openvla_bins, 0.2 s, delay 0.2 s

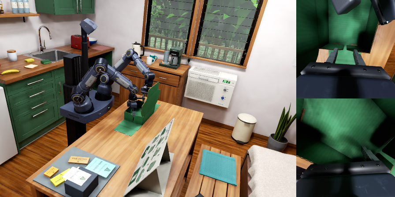R -133 128 1724, -8 90 42, 27 43 -86, 100. L -14 24 1795, -12 93 34, -91 -23 33, 50. Base. Camera 899, 10 -89 -44

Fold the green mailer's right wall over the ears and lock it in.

129 105 117 128 128 128 233 129 133 130 128 128 128 111 128 128 128
